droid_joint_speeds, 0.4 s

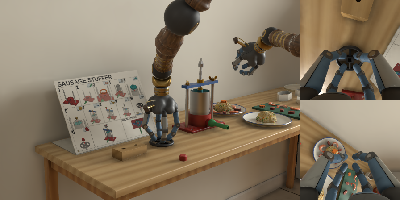R joints 77 -20 -35 109 7 -42 61, 582 -499 248, 70 -37 -61, -41 -91 8, 28, tips 0 -24 179, 24 0 179, 0 24 179, -23 0 179. L joints 30 40 -99 61 45 -63 -84, 607 108 30, 0 0 -100, 65 76 0, 38, tips 0 29 179, 29 0 179, 0 -28 179, -28 0 179. Torso joints 661. Base. Camera -421 1427 591, 62 -75 -24, -77 -64 0

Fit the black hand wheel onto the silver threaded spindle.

[0.00, 0.00, 0.00, 0.00, 0.00, 0.00, 0.00, 0.86, 0.000, 0.000, 0.000, 0.000, 0.000, 0.000, 0.000, 0.000, 0.000, 0.000, 0.000, 0.000, -0.07, -0.02, 0.03, -0.12, 0.01, 0.07, -0.04, 0.81, 0.000, 0.000, 0.000, 0.000, 0.000, 0.000, 0.000, 0.000, 0.000, 0.000, 0.000, 0.000, 0.000, 0.000, 0.000, 0.000]
